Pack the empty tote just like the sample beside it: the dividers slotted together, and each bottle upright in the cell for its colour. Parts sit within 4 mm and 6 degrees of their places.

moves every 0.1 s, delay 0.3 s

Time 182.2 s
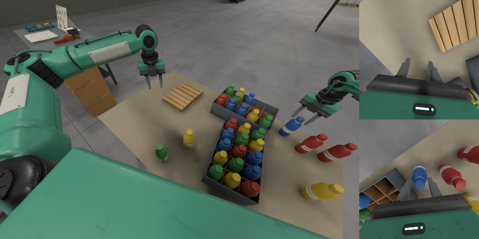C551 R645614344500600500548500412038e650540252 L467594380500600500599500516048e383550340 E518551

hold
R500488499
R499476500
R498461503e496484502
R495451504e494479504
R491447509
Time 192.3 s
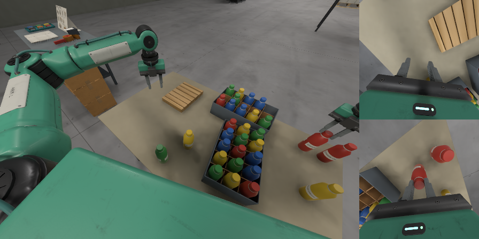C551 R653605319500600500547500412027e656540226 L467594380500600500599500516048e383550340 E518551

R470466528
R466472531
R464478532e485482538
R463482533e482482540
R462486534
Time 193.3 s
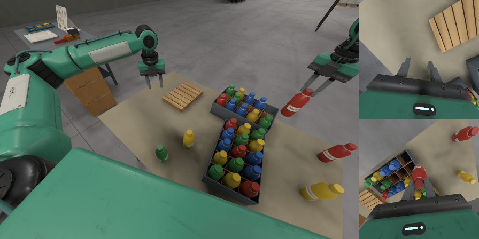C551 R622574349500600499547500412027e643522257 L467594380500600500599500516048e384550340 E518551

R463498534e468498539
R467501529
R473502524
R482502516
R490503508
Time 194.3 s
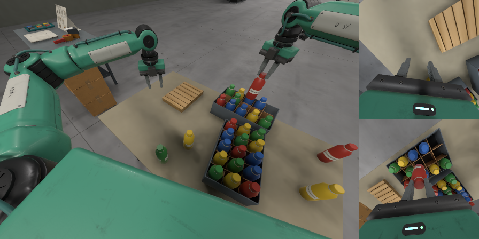C551 R592574376500600500548500412027e621520287 L467594380500600500599500516048e384550339 E518551

hold
hold
R501499498
hold
R501499498
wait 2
R500512497
R500526497
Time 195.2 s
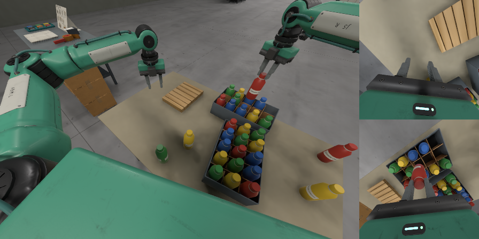C551 R593575376500600500548500412027e621520286 L467594380500600500599500516048e383550339 E518551

R501538498
R501543498
R500546498e501519506
R499545498
R500539498
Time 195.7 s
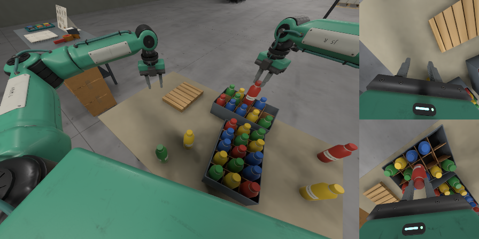C551 R593587376500600500547500412027e623525287 L467594380500600500599500516048e384550339 E518551

R500532498
R500521499
R500512499
hold
R500500498
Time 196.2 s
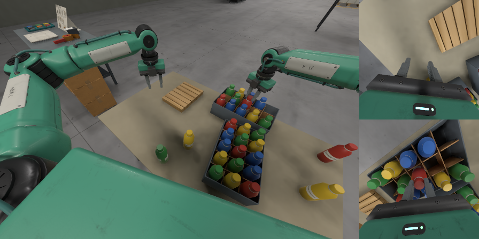C551 R593609376500600500547500412027e624535289 L467594380500600500599500516048e383550339 E518551

hold
hold
R500501499
R500503499500500500520
R501502499
R501500499
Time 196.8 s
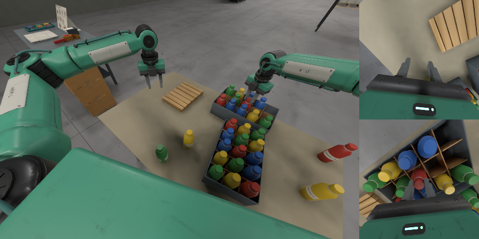C551 R593611376500600500547500412027e624537289 L467594380500600500599500516048e383550339 E518551

hold
R500497499
R500488499
R498477497
R487471490
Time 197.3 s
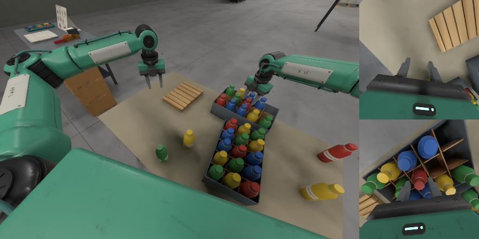C551 R593613376500600500548500412047e624537290 L467594380500600500599500516048e384550339 E518551

R473472482
R462482475e497482497
R457493471
R455498470
R454499470
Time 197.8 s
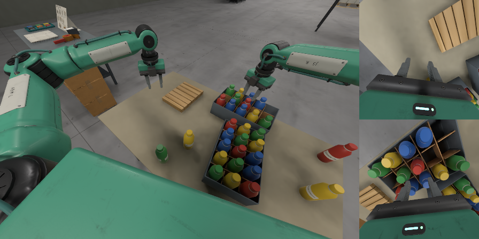C551 R585601371500600500547500412047e624531288 L467594380500600500599500516048e383550339 E518551

R454499470
R454498470
R455498470e486491508
R455499470500499500500e483490510
R455499470e482492511
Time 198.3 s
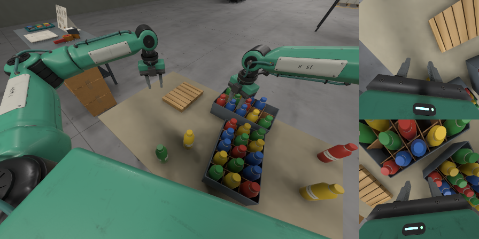C551 R561600356500600500547500412047e622525287 L467594380500600500599500516048e384550339 E518551

R454499470e479493513
R455499470e477495514
R455499470e475494514
R456500470e472494514
R457501471e471494514
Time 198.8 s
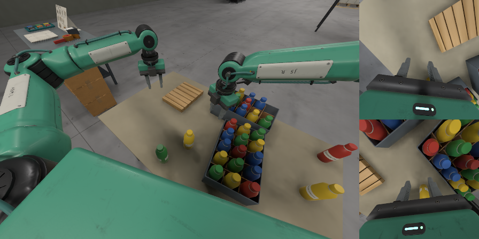C551 R536600340501600500548500412047e613519293 L467594380500600500599500516048e384550339 E518551

R462503474
R469504478
R480506486
R488507491
hold
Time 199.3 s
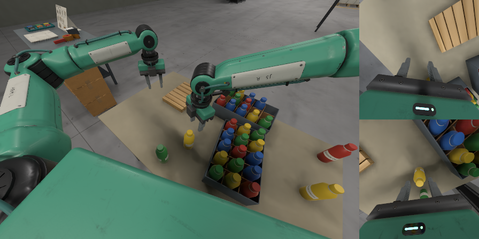C551 R513602326501600500548500412047e598515300 L467594380500600500599500516048e384550339 E518551

hold
R501499499
hold
hold
R501506501500501500500
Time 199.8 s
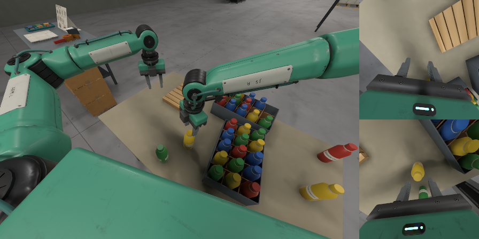C551 R508604323501600500548500412047e593516302 L467594380500600500599500516048e384550339 E518551

R501514503500501501500
R501519503
R501519501
R501514499
R501509498
R500504498
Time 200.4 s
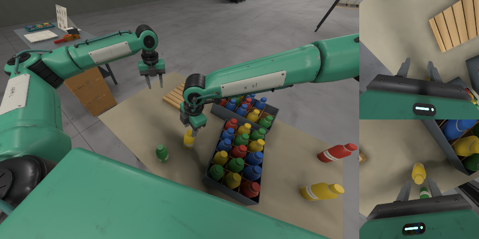C551 R509609325500600500547500412047e593519304 L467594380500600500599500516048e384550339 E518551

hold
hold
R501499499500500500460
R501500499500500500460
R500500499500500500460
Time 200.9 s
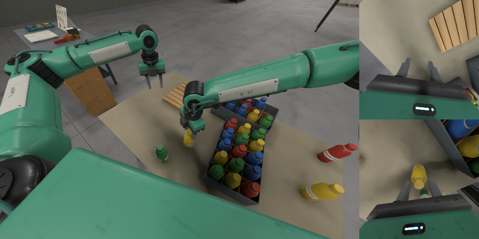C551 R509614325500600500547500412047e592522305 L467594380500600500599500516048e384550339 E518551

R500500499500500500472
hold
hold
R501487499e500493497
R502473500e503486493
R505458505e510480488
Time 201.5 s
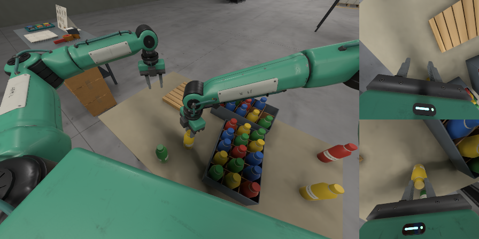C551 R509614325500600500547500412028e592522305 L467594380500600500599500516048e384550340 E518551

R510450510
R517450518
R523456525
R527463532
R531469536
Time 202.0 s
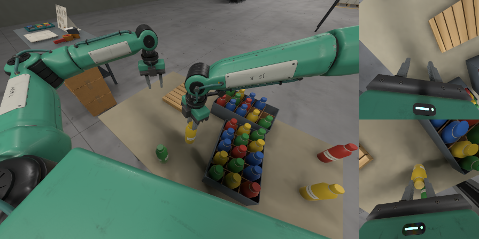C551 R511598327500600500547500412028e596514300 L467594380500600500599500516048e384550339 E518551

R533476537e510499494
R535480539
R536484540
R536488541
R537491542
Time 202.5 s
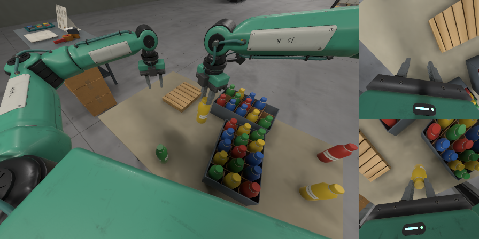C551 R525580344499600499547499412028e604511295 L467594380500600500599500516048e384550339 E518551

R537493542
R536495542e492509509
R536497542
R536499542501500499500
R537500541
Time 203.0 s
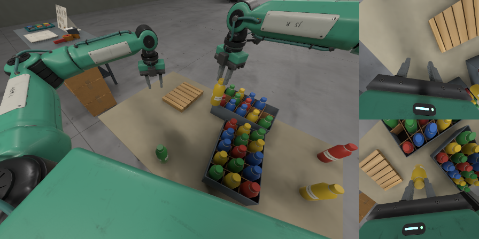C551 R545574367499600499547500412028e606516296 L467594380500600500599500516048e384550339 E518551

R532501536
R526502530
R518504520
R511504512
R505502504
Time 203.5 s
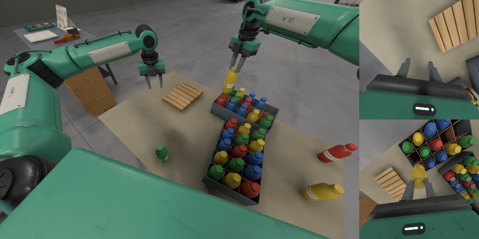C551 R564573389499600499547500412028e599523302 L467594380500600500599500516048e384550339 E518551

hold
R500499498501500500500
hold
hold
R500512498
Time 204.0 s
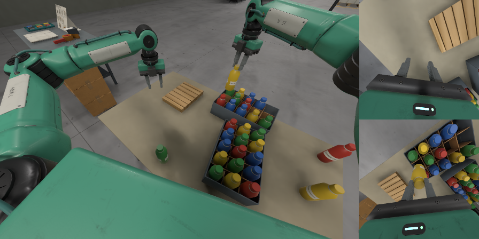C551 R569575396500600500547500412028e594526305 L467594379500600500599500516048e384550339 E518551

R499526497
R500536497
R500539498
R501544498
R500544498e499522505
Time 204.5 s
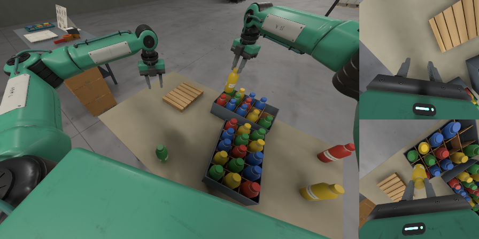C551 R569581396500600500547500412028e596529306 L467594380500600500599500516048e384550339 E518551

R500539498e497519505
R500532498
R501521498
R501512498
R501503498
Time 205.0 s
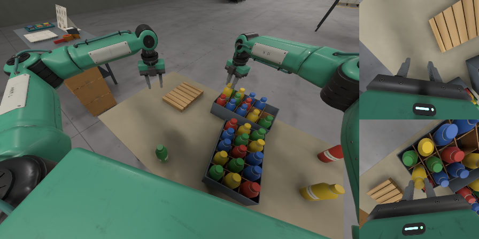C551 R569604396500600500547500412028e598539307 L467594379500600500599500516048e384550339 E518551

hold
hold
R500501498 L495493501
R501504498500500500520 L489487503
R501503498 L482489505
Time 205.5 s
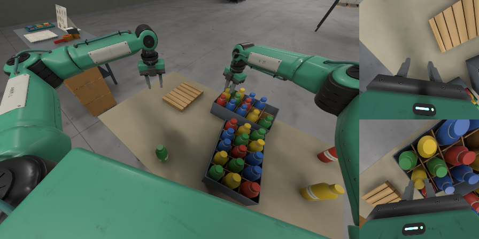C551 R569611396500600500547500412028e598542307 L467594379500600500599500516048e384550339 E518551

R500498498 L478496506
R500487498 L483502505
R499476496 L491505502
R489471486 L497503500500500500500
R476473474
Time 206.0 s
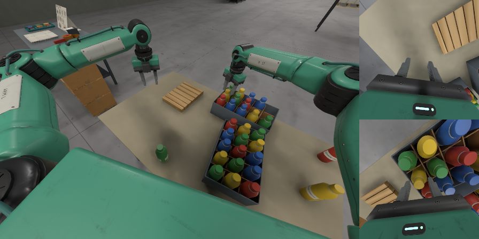C551 R569612396500600500547500412048e598543307 L460590382500600500599500516048e380549336 E518551

R466482465
R462493460
R460499459e504486494
R460499459
R459499458
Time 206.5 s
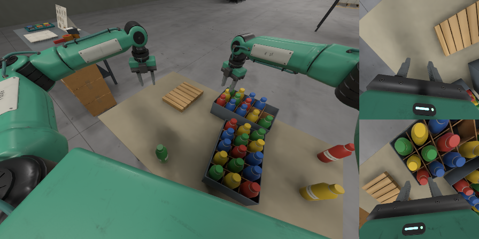C551 R560600387500600501547501412048e603533304 L457592383500600500599500516048e378550335 E518551

R460499458
R460499459
R460498459
R459499459e486491504
R460499459e483491505
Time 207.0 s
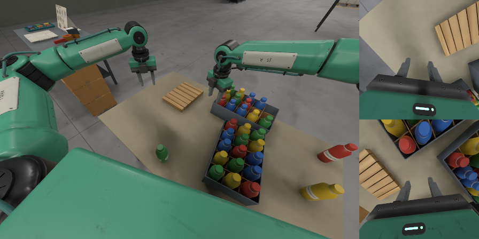C551 R538600365501600501547500412048e604526301 L457592383500600500599500516048e378550335 E518551

R461499459e482491505
R461499459e479492506
R460498459e476492507 L501499499
R460498459e474493507
R460499458e471493507
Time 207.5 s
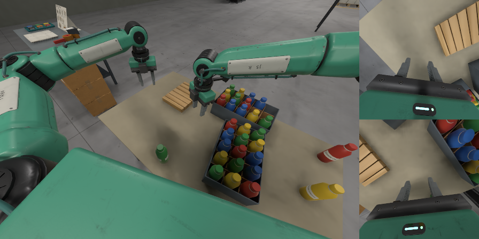C551 R516600344501600501547500412048e597520303 L457592383500600500599500516048e378550335 E518551

R461499459e469495507
R461500460e466494506
R462501460e464495505
R466503464e466497505 Le501497499
R472505471e471500504
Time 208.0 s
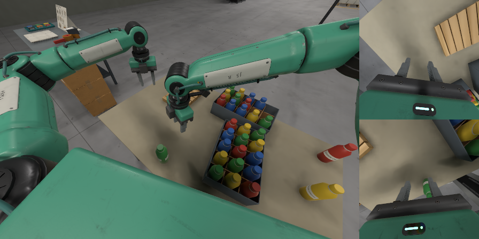C551 R495600323501600501547500412048e582515306 L457592383500600500599500516048e379550336 E518551

R481507480e479502503
R490508488
R497505494
hold
hold
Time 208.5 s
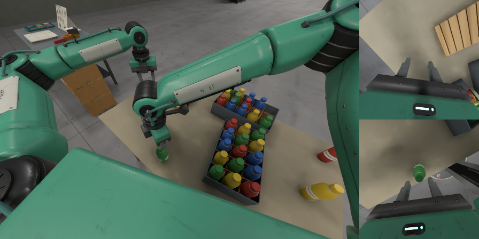C551 R478603306501600500547500412048e565513308 L457592383500600500599500516048e379550336 E518551

hold
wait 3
L502499498
hold
hold
hold
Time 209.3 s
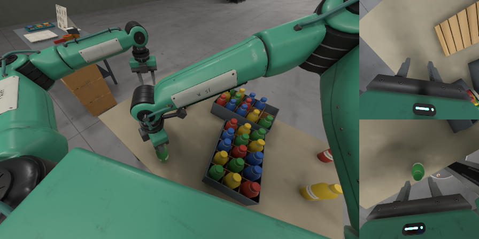C551 R477604305500600500547500412048e563514308 L457592383500600500599500516048e379550336 E518551

R501506502500500501500
R502514504
R502519503
R501520500
R501516499500500500500
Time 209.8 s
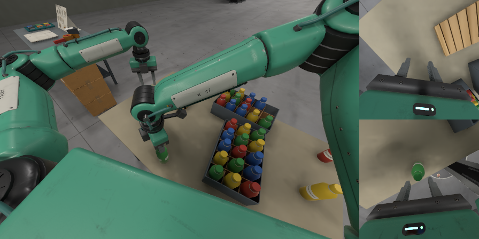C551 R477605306500600500547500412048e564515309 L458592383500600500599500516048e379550336 E518551

R501509498
R500504499
R501501499
hold
R501499498500500500460
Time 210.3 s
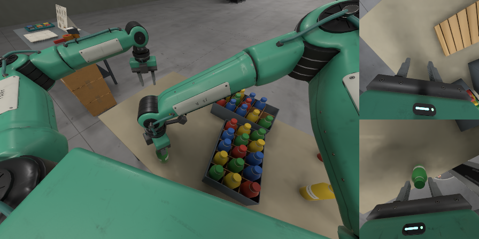C551 R478614307500600500547500412048e562520311 L458592383500600500599500516048e379550336 E518551

R500499498500500500460
R500499499500500500460
R500500499500500500472
hold
hold
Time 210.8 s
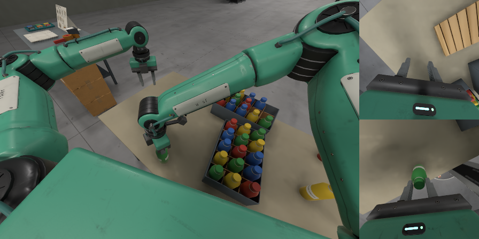C551 R477615307500600500547500412028e562520311 L458592383500600500599500516048e379550336 E518551

R501488499
R503474500
R509461503
R517454506
R526455511e533481487
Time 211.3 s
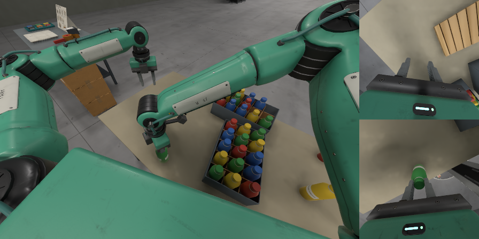C551 R478611307500600500547500412027e562519310 L458592383500600500599500516048e379550336 E518551

R534460515e539484486
R540467518e542491486
R544473520e543495485
R545478520
R547481520
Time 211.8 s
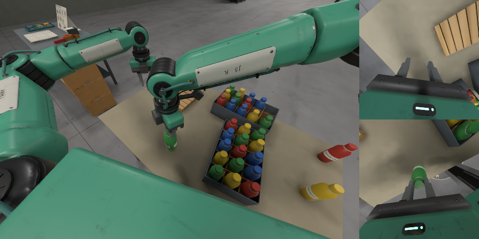C551 R490590313499600500547500412027e578510304 L458592383500600500599500516048e379550336 E518551

R548484521
R548486522
R548489522
R549491521e531506482
R549492521e529506482
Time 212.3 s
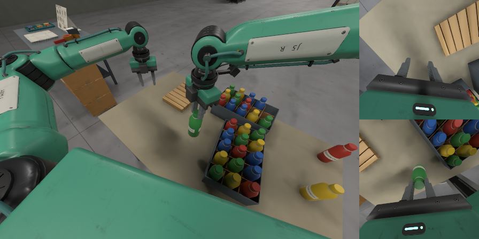C551 R515579324499600499547500412027e601509295 L458592383500600500599500516048e379550336 E518551

R549492522e526508484
R550494522e524510485
R550495522e522511486
R550496522e519510487
R549496522e516509489
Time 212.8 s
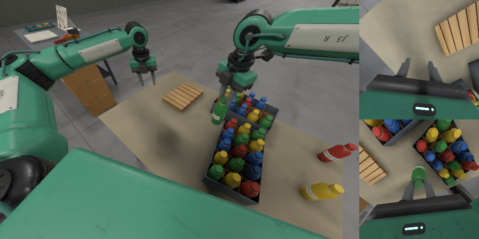C551 R541575337499600499547500412027e618513285 L457592383500600500599500516048e378550336 E518551

R549497522e514509490
R550498522
R550499522501500499500
R550498522
R550498522
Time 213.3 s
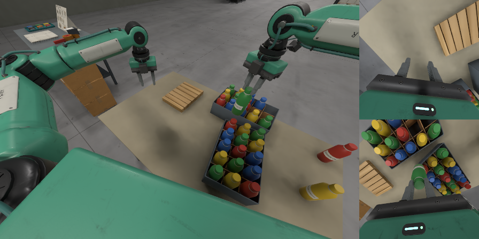C551 R568573349499600499547500412027e628517278 L457592383500600500599500516048e378550336 E518551

R548500521
R542501519e500506503
R534501516e498504505
R523502510e498505505
R514503505e498505505
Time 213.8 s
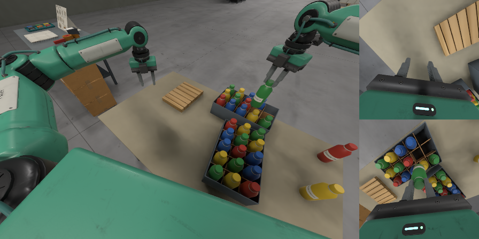C551 R595574361499600500547500412027e632523275 L457592383500600500599500516048e378550335 E518551

R506502502e498503504
hold
hold
hold
hold
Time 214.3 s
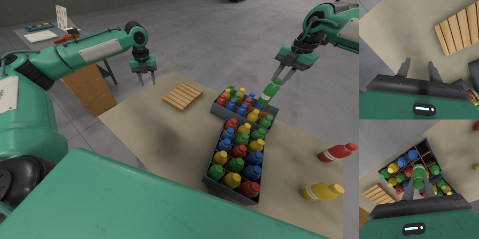C551 R604575366500600500547500412027e632525276 L457592383500600500599500516048e378550335 E518551

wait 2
R500512498
R501526498
R501536498
R501539498
R500543498
R500544499e500518506
